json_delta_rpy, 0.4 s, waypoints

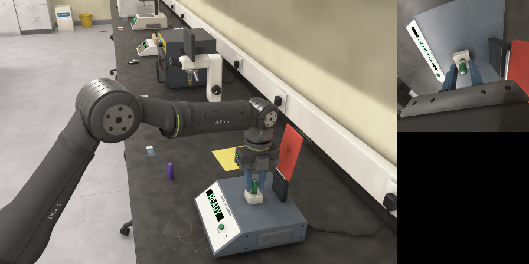R 250 -650 131, 0 0 -100, 1 -100 0, 29. Camera -505 -314 734, 86 -20 -47, -23 -97 -1

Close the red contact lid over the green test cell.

{"arm": {"position": {"x": 0.4, "y": -8.5, "z": 90.9}, "rotation": {"roll": -8.3, "pitch": 0.1, "yaw": 0.0}, "grip": 0.22}}
